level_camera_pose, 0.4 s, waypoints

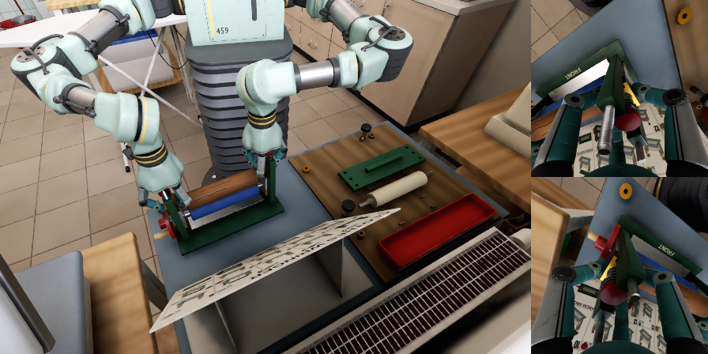R -223 507 369, 0 100 0, 89 0 45, 20, tips 0 -27 146, 8 10 142, -8 10 141. L -15 508 476, 0 100 0, 89 0 46, 20, tips 0 27 146, 8 -11 141, -6 -11 140. Base. Camera 1369, -2 75 66, 100 2 0
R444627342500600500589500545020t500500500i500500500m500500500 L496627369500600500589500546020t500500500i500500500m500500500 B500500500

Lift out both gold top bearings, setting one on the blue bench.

R444623342500600500589500545005t500528485i504479495m499478494 L496623369500600500589500546005t500475487i486515488m509514491
